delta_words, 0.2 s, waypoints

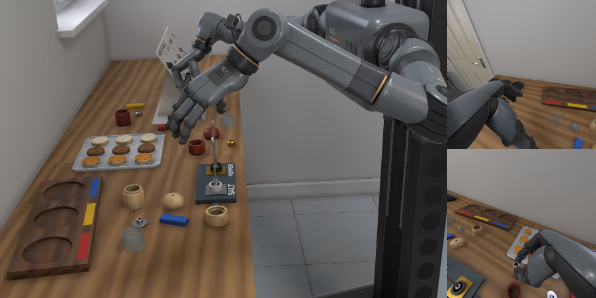R -137 555 1681, 11 91 -40, -99 9 -8, 0, tips 16 33 124, 24 56 125, 6 44 67, -13 42 59. L -73 404 1066, -25 89 38, 77 -5 63, 96, tips 17 13 122, 29 -106 123, 6 -107 125, -18 -107 121. Base. Camera 1610, -2 41 91, 100 6 0

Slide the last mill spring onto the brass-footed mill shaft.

R right 13 up 4 near 37 ccw 9 close 1t502507498i499494498m500501498r500501498 L down 1t500500500r500500500 B500500500
